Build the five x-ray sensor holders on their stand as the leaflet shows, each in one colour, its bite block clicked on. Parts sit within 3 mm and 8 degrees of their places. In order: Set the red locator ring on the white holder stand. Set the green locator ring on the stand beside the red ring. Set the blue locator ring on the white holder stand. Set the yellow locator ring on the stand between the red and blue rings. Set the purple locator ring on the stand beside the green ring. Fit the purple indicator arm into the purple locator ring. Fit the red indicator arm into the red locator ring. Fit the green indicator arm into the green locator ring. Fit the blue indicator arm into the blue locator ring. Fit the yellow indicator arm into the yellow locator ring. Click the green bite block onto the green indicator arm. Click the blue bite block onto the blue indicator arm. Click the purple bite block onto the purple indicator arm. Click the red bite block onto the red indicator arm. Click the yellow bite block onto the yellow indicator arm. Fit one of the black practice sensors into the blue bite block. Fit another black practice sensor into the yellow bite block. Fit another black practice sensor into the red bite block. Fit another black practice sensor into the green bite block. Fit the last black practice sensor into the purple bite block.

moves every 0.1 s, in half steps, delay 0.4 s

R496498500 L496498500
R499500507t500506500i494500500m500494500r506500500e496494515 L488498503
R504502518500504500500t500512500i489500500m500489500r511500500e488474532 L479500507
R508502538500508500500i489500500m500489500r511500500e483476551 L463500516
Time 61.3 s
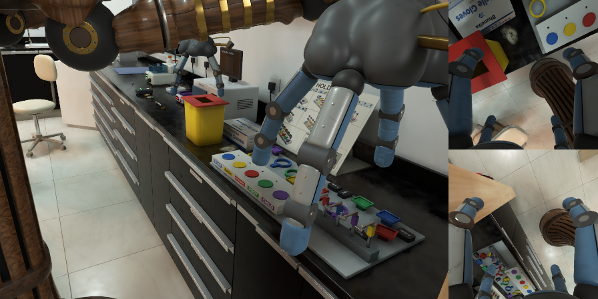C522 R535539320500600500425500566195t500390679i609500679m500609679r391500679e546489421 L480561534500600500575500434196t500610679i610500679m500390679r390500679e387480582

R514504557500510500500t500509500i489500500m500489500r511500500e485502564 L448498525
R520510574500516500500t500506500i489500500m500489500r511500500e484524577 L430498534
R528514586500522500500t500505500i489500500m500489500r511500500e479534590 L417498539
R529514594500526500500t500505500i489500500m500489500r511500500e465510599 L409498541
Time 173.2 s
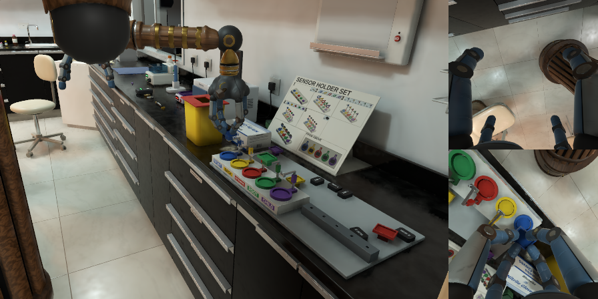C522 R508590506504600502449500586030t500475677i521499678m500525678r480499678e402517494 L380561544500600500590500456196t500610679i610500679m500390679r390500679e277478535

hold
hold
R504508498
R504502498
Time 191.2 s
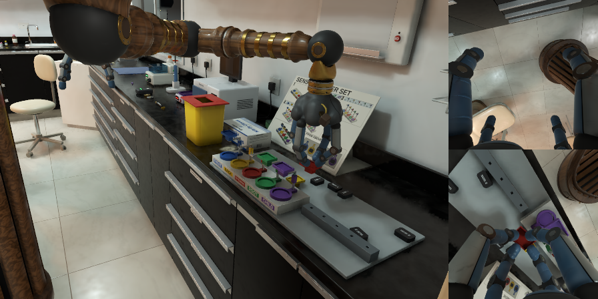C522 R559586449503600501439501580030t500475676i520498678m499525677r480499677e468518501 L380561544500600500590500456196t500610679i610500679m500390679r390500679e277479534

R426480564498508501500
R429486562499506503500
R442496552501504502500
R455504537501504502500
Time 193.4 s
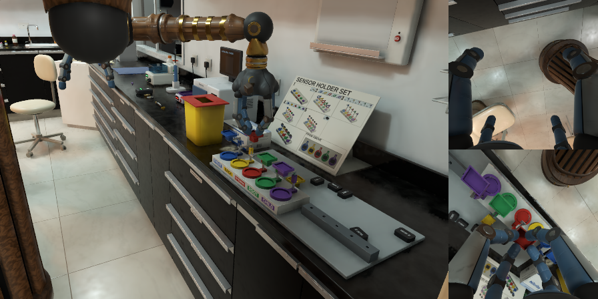C522 R526581477504600500449502586030t500475676i520498678m499525677r480499677e423515501 L380561544500600500590500456196t500610679i610500679m500390679r390500679e277478534

R500524496
R501514497
R501508497
hold
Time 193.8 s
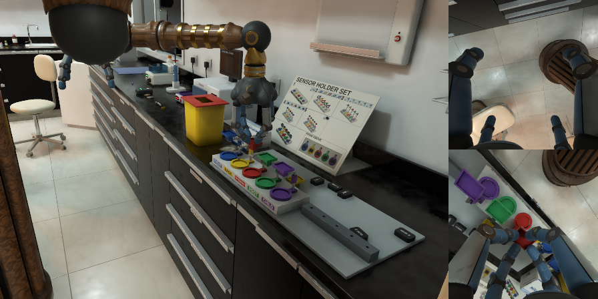C522 R526587476504600500450502586030t500475676i520498678m499525677r480499677e423519501 L380561544500600500590500456196t500610679i610500679m500390679r390500679e277479534

hold
hold
R501506497
R501514497
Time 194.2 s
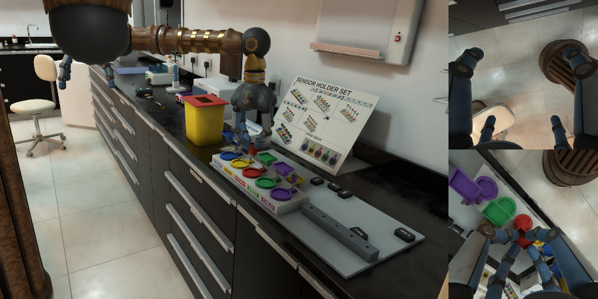C522 R526589476504600500450502586030t500475676i520498678m499525677r480499677e423520501 L380561544500600500590500456196t500610679i610500679m500390679r390500679e277479534

R501514497
R503516497
R504518498
R504518498
hold
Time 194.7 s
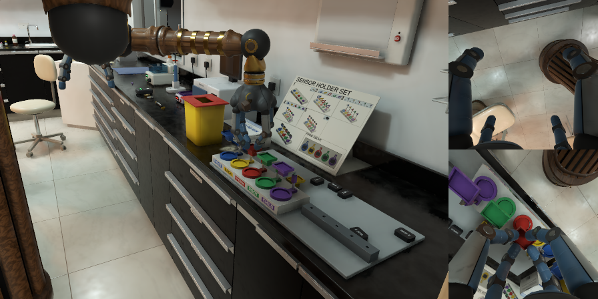C522 R526590476504600500450502587030t500475676i520498678m500525677r480499677e423521500 L379561543500600500590500456196t500610679i610500679m500390679r390500679e277479534

R506514499
R507506497503500501500
R506500495
R505496496503500501500t500505498i488502493m500489495r510501495
R503492497t500498500i501502498m500499499r498501499
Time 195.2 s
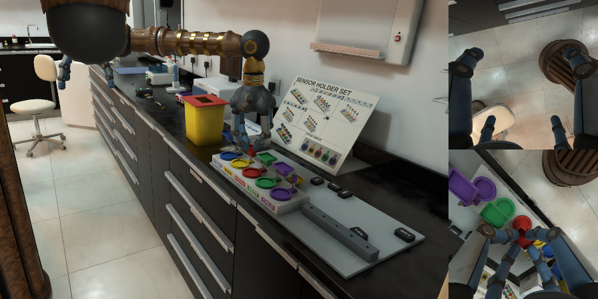C522 R526591476504600500450502587030t500475676i521498678m500525677r480499677e423521500 L380561544500600500590500456196t500610679i610500679m500390679r390500679e277479535

R500492496t500494502i510502500m500506501r489501501
Rt500493503i512502502m500508502r488502502
hold
Ri505500501m500504501
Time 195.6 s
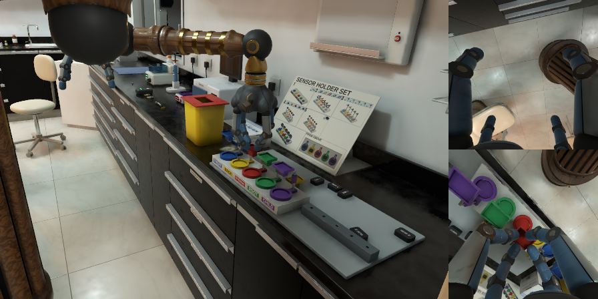C522 R526590476503600502450500587030t500475677i521498678m500525677r480499677e425519501 L380561544500600500590500456196t500610679i610500679m500390679r390500679e277479535

R503498497t500498500i503500500m500503500r497500500
R504490498t500496500i504500500m500504500r496500500
R506480499t500497499
R522482499500494500500
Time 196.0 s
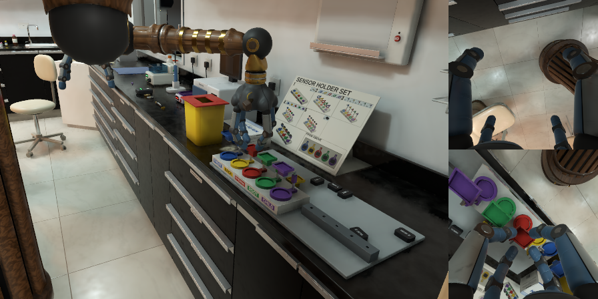C522 R526589475503600502450500587044t500468679i532500679m500532679r469500679e424519501 L380561544500600500590500456196t500610679i610500679m500390679r390500679e277479534

R541488499500488500500
R559498500501480502500e563508509
R571506501499472503500
R571514501498468501500
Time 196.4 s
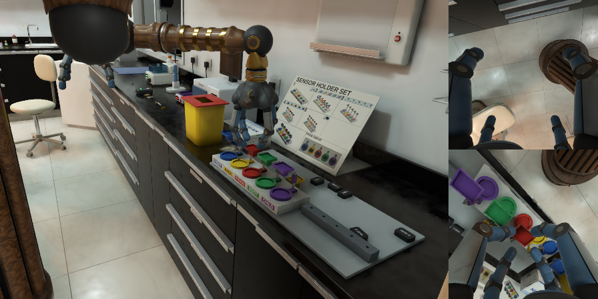C522 R527586476503600502449500586051t500465679i535500679m500535679r465500679e426517502 L380561544500600500590500456196t500610679i610500679m500390679r390500679e277479534

R564518502500468500500
R560522502500468500500
R557528501500466500500
R553538501500468500500
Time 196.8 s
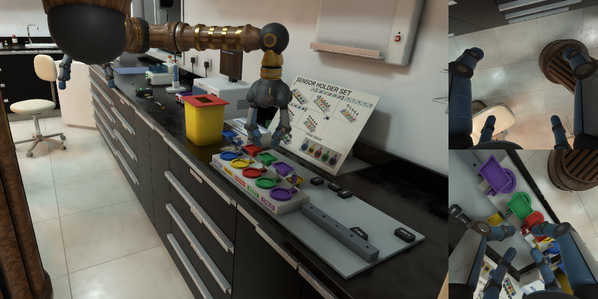C522 R541587476502600501435500576051t500465679i536500679m500536679r465500679e442519503 L380561544500600500590500456196t500610679i610500679m500390679r390500679e277479534

R548548500500470500500
R535548500499476498500
R519544498501484497500
R507532497501490497500
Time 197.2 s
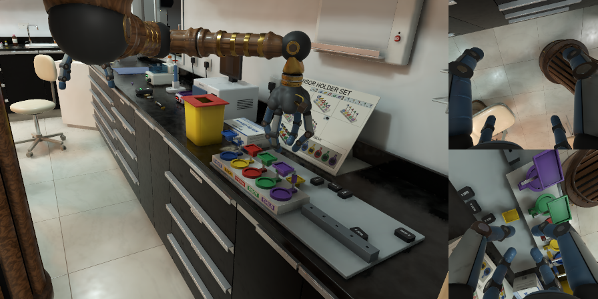C522 R555594477500600500416500554052t500465679i536500679m500536679r465500679e455523502 L380561544500600500590500456196t500610679i610500679m500390679r390500679e277479534

R501518497502494499500
R499508498
R501502497
hold
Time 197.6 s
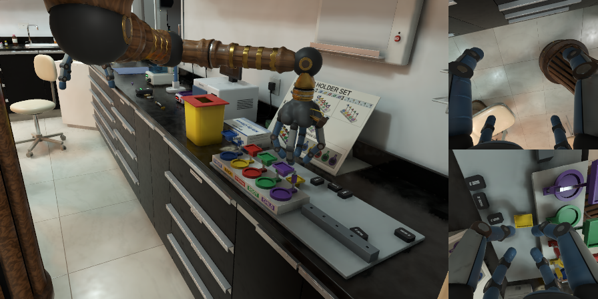C522 R560603477500600500409500542052t500465679i536500679m500536679r465500679e459528501 L380561544500600500590500456196t500610679i610500679m500390679r390500679e277479534

hold
R504506489500496500500e503516497
R504514480500490500500
R506526473500482500500
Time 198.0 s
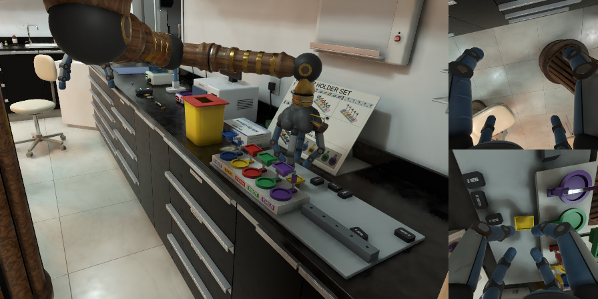C522 R560604478500600500409500541052t500465679i536500679m500536679r465500679e459529501 L380561544500600500590500456196t500610679i610500679m500390679r390500679e277479534

R507532473500478500500
R506534480500484500500
R502528490
R500518496500498500500
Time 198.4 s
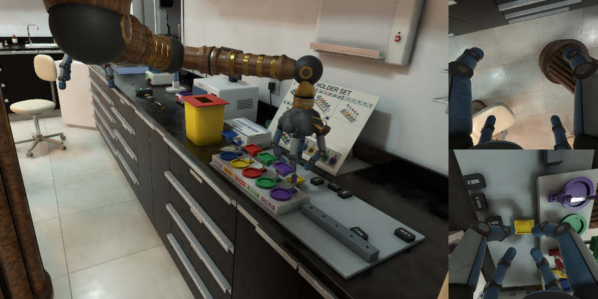C522 R561608474500600500405500531052t500465679i536500679m500536679r465500679e460532500 L380561544500600500590500456196t500610679i610500679m500390679r390500679e277479534

R499510498
R499506498
hold
hold
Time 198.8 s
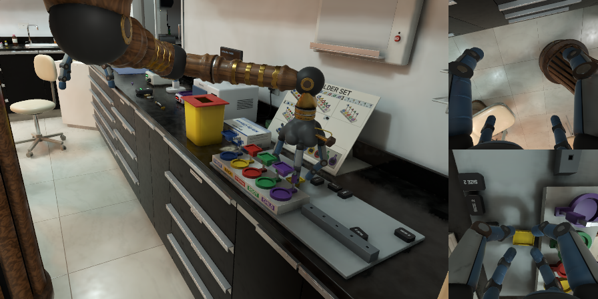C522 R562614472500600500403500526052t500465679i536500679m500536679r465500679e462536499 L380561544500600500590500456196t500610679i610500679m500390679r390500679e277479534

Rt500499500i497500500m500497500r503500500
Ri494500500m500495500r505500500
Rm501500500
Ri494500500m500501500r505500500
Ri500500499r505500500
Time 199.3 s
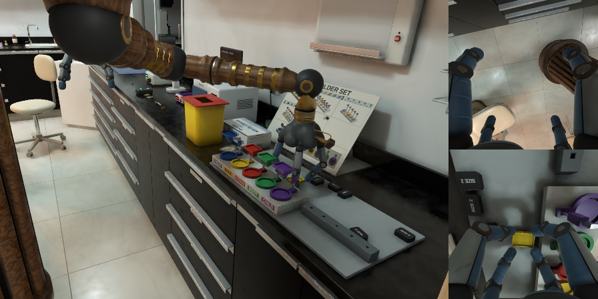C522 R562614472500600500403500526051t500465678i536500679m500536679r465500679e461537499 L380561544500600500590500456196t500610679i610500679m500390679r390500679e277479534

Rr505500500
Rr506500499
R501500497t500502499i494500498m500495498r505500497
Rt500505498i490500497m500492497r508499496
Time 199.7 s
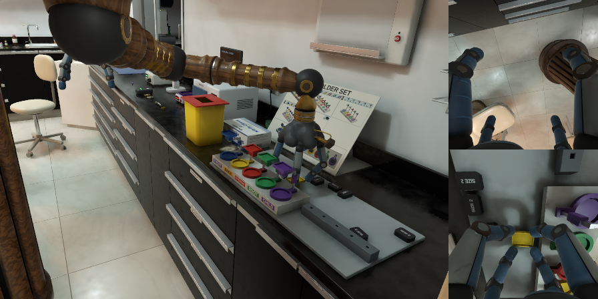C522 R562614472500600500403500526052t500464679i531500679m500535679r470500679e461537499 L380561544500600500590500456196t500610679i610500679m500390679r390500679e277479534

R501498497
R501496497m500494498
Rt500503499i495500498m500495498r504500498
Rt500498502i504500503m500503503r496500503
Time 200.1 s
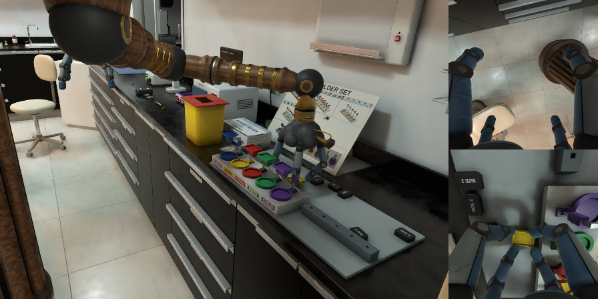C522 R562614472500600500403500526044t500467677i526500677m500530677r477500677e461537499 L380561544500600500590500456196t500610679i610500679m500390679r390500679e277479534

Rt500500502i501500503m500501503r498500503
Rt500500502r498500503
Rt500503501i497500501m500497501r502500501
Rt500504500i495500500m500495500r504500500
Rt500505500i495500500m500495500r504500500
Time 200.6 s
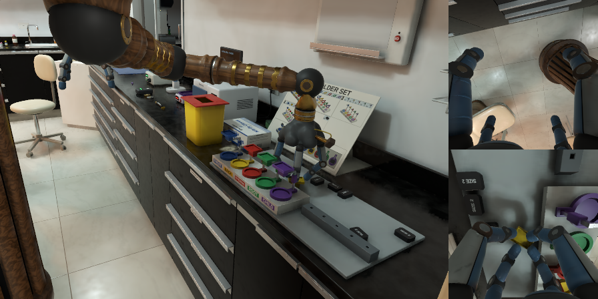C522 R562614472500600500403500526041t500468678i524500679m500529679r477500678e461536499 L380561544500600500590500456196t500610679i610500679m500390679r390500679e277479534

Rt500505500i495500500m500494500r505500500
R501500497t500505500i499500499m500499499r500501500
Rt500505500r500500499
Rt500504498i492500496m501492496r507501496
Rt500508495i484500493m501484493r515500493
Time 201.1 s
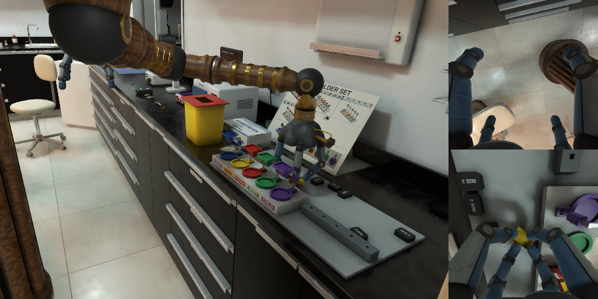C522 R561614472500600500403500526032t500473679i521500680m499525680r480500679e461536499 L380561544500600500590500456196t500610679i610500679m500390679r390500679e277479534

Rt500513492i477500488m501476488r522500488
R503496497r523501488
R508492494i477500487
R516494493
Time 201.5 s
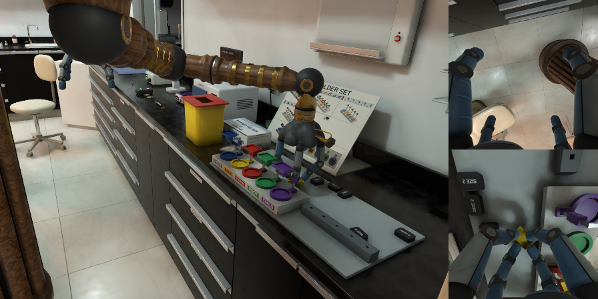C522 R562614472500600500403500526029t500476679i520500679m499524679r480499679e461536499 L380561544500600500590500456196t500610679i610500679m500390679r390500679e277479534

R523498492
R523500492r522501487
R518502492
R511504495
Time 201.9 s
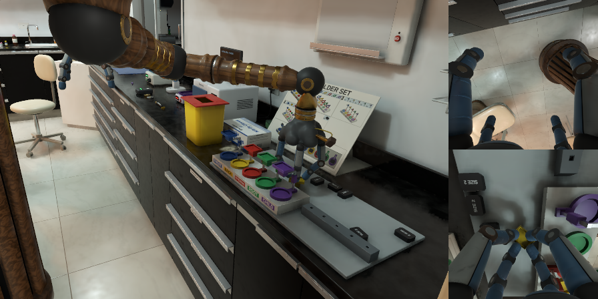C522 R563613472500600500403500526029t500475679i520500680m499524680r481499680e463536499 L380561544500600500590500456196t500610679i610500679m500390679r390500679e277479534

R506504495t500513493i478500487m501478488r521501487
Rt500506495i489500492m501488492r510501492
Rt500495499i506500497m501503497r493501497
Rt500489500i515500499m501512499r484501499
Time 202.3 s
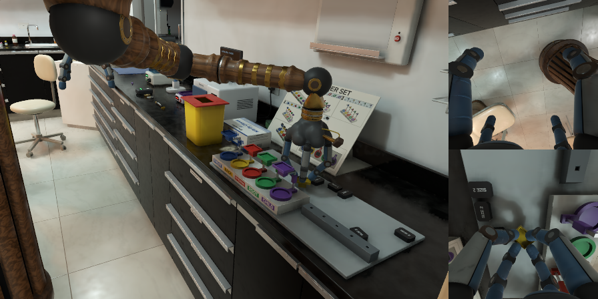C522 R567613471500600500403500526029t500475679i520500680m499524680r481499680e467536498 L380561544500600500590500456196t500610679i610500679m500390679r390500679e277479534

Rt500489502i517501501m501513501r482502501
Ri513501502r486501502
Ri505500501m500505501r495500501
Rt500500499m500501500
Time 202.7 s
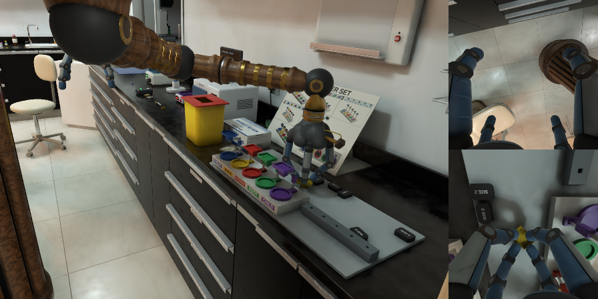C522 R568613471500600500403500526031t500473677i521499677m499524677r479499677e468536498 L380561544500600500590500456196t500610679i610500679m500390679r390500679e277479534

Rt500500499
hold
hold
R501490497i499500500m500499500
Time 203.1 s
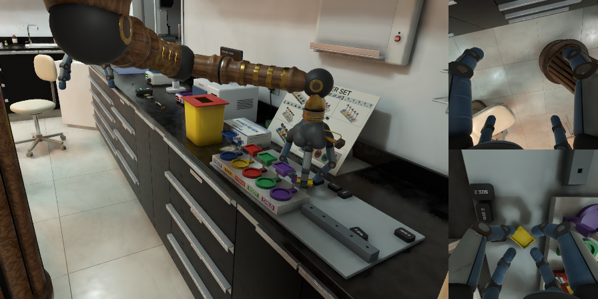C522 R568613471500600500403500526052t500464678i536500679m500536679r464500679e468536498 L380561544500600500590500456196t500610679i610500679m500390679r390500679e277479534

R499478498500498500500i498500499m500498499r501500499
R497470499500486500500t500505498i492500497m500492497r508500497
R497470499500476500500t500501500i499500500m501500500r500501500
R496474502501470502500t500504499i493500498m500494498r506500498
R491482504501466502500t500508497i488500495m500488495r512500495
R488488503501466502500t500498501i501500501m500501501r498500501
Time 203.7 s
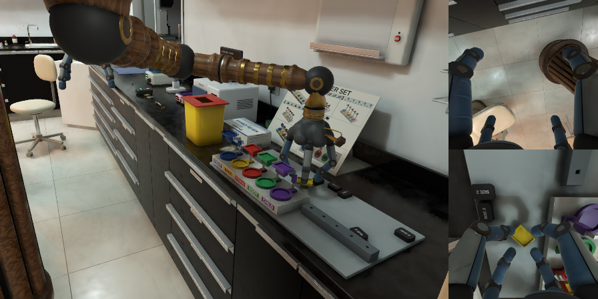C522 R567610471500600500403500524051t500464678i535500678m500535678r465500678e467534499 L380561544500600500590500456196t500610679i610500679m500390679r390500679e277479534

R488490503501466502500t500502499i497500499m500496499r503500499
R486490504501466502500t500496503i509500504m500508504r492500504e487512499
R485492505498468501500t500501500i500500501m500499500r500500501
R483494506498468501500t500504499i495500498m500495498r506500498
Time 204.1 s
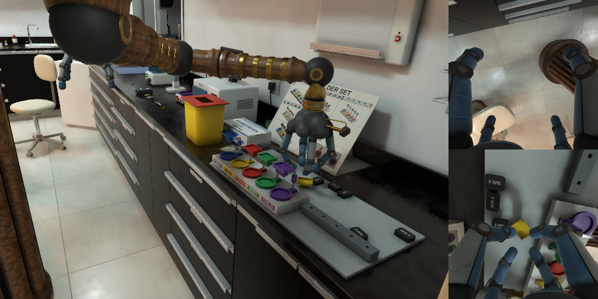C522 R565605472499600500400499497034t500471676i524500675m500525675r474500675e466533499 L380561544500600500590500456196t500610679i610500679m500390679r390500679e277479534

R481494506501468502500t500499501i503500501m500504501r498500501
R483496506501474502500r496500502
R486498504501482502500m500507503
R494498501500490500500
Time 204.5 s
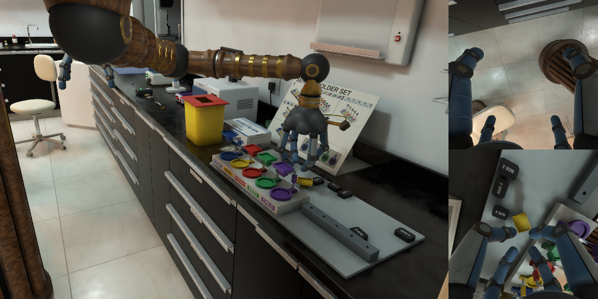C522 R562603473499600499404499472039t500469677i528500677m500528677r471500677e462535499 L380561544500600500590500456196t500610679i610500679m500390679r390500679e277479534

hold
R501500497
hold
hold
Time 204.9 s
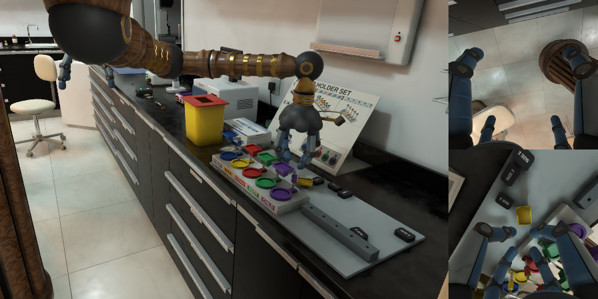C522 R559603475499600499410498457046t500467679i532500678m500533679r467500679e459536499 L380561544500600500590500456196t500610679i610500679m500390679r390500679e277479534

R506494495501506502500
R512490492501514502500
R516498491500524500500
R517508490500532500500
R516512491500534500500
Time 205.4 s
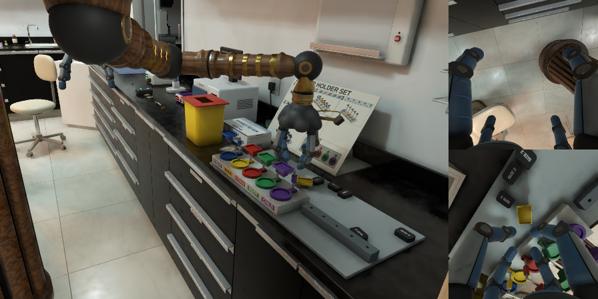C522 R559602475498600499409498459047t500467679i533500679m500533679r467500679e460535499 L380561544500600500590500456196t500610679i610500679m500390679r390500679e277479534

R514512492500534500500
R511512491500534500500
R513512490500534500500
R514512492500534500500
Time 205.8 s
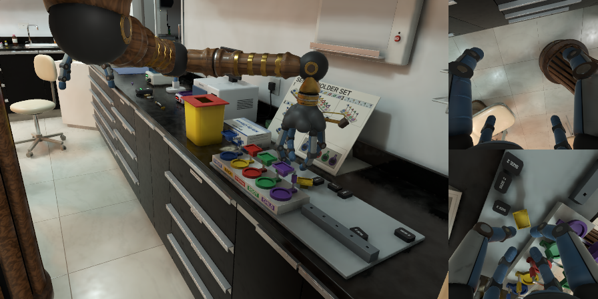C522 R563604473498600499401498483047t500467679i533500679m500533679r467500679e464534499 L380561544500600500590500456196t500610679i610500679m500390679r390500679e277479534

R514512492502534499500
R516514491502532499500e515508495
R517516488500528500500
R511520491500516500500
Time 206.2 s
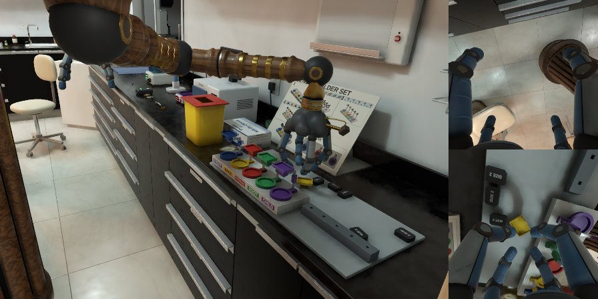C522 R566607472497600500401497510047t500467679i533500679m500533679r467500679e467533499 L380561544500600500590500456196t500610679i610500679m500390679r390500679e277479534

R505522496
R501520497500500500500
R499516498
R499512498
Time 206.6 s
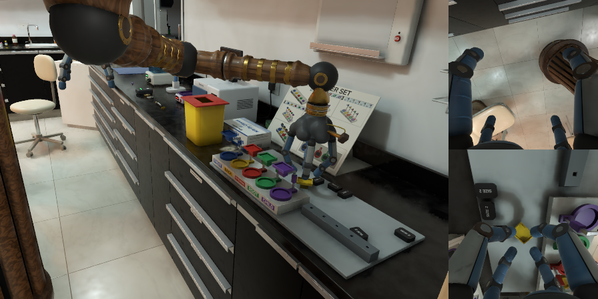C522 R568611470497600501404497526047t500467679i533500679m500533679r467500679e470534498 L380561544500600500590500456196t500610679i610500679m500390679r390500679e277479534

R499508498t500503500i498500500m500497500r503500500
R501504497t500505500i496500500m500495500r505500500
R501502497t500505500m500495500r505500500
Rt500499500i496500500m500494500r506500500
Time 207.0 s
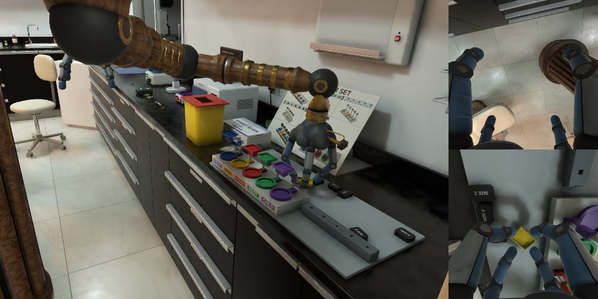C522 R568614470497600501404497526047t500467679i533500679m500533679r467500679e470536497 L380561544500600500590500456196t500610679i610500679m500390679r390500679e277479534

Rt500499499i496500500m500500499r506500499
Ri496500500m500500499
Ri495500500r505500500
Ri495500500r504500500
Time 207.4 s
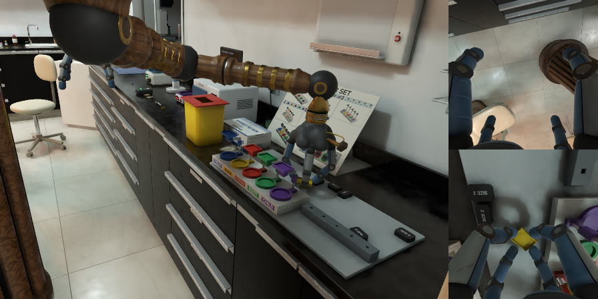C522 R568614470497600501404497526041t500469679i529500679m500530680r473500679e470536497 L380561544500600500590500456196t500610679i610500679m500390679r390500679e277479534

Ri499500500r499500500
Rt500505498i493500496m500492497r507500496
hold
Rm500492497
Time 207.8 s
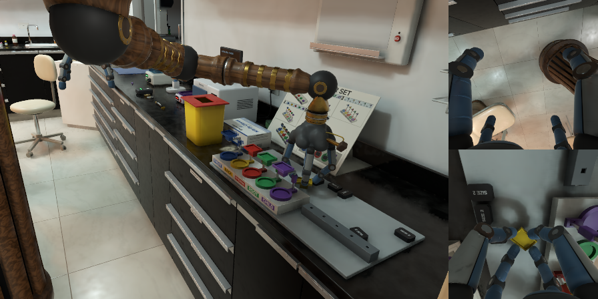C522 R568615470497600501404497526042t500469678i525500679m500531679r476500679e470536497 L380561544500600500590500456196t500610679i610500679m500390679r390500679e277479534

hold
Rt500502499i495500498m500494498r505500498
R501500497t500503499i494500497m500493497r506500497
R501498497t500503499i493500497m500492497r507500497
R501488497t500503499i492501496m500491496r508501496
R499476498500502500500t500503499i491501496m500491496r509501496
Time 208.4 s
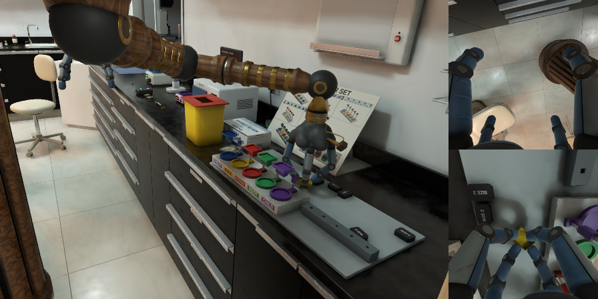C522 R568614470497600501404497526033t500474677i521500677m500526678r480500677e470536497 L380561544500600500590500456196t500610679i610500679m500390679r390500679e277479534

R488460503502508499500t500504498i489501495m500490495r510501495
R474448510502514499500t500505498i488501494m500489494r512501494
R452442519500522500500t500506497i487501493m500488493r513501493
R435444527500530500500i486501492m500487493r514501492
